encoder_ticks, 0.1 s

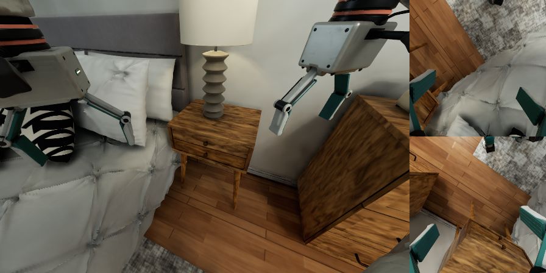R joints 162 64 -86 122 -112 145 -172, 463 -334 366, 0 0 -100, 0 100 0, 144. L joints 156 26 -93 98 159 -119 114, 582 108 337, 0 0 -100, 0 100 0, 144. Torso joints 79. Camera 306 -33 539, 72 -30 -62, -38 -92 0
3894,2777,1068,3437,770,3701,86,144,3818,2339,993,3162,3862,693,3342,144,79

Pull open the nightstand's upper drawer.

3890,2778,1068,3437,771,3699,87,144,3817,2340,992,3164,3858,697,3341,144,79
